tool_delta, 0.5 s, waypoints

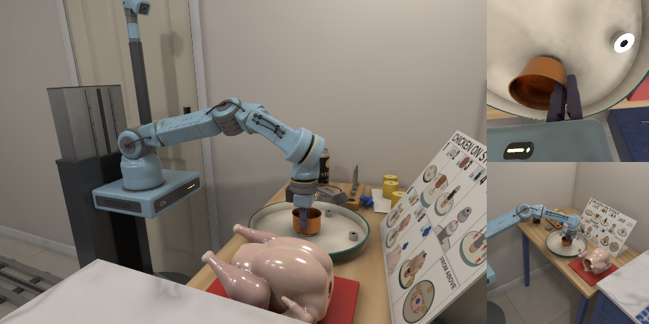R 134 354 687, 0 100 0, -40 0 -92, 4. Base. Camera 401, -1 26 97, 100 5 0

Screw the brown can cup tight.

R497501500499500510496 B500500500
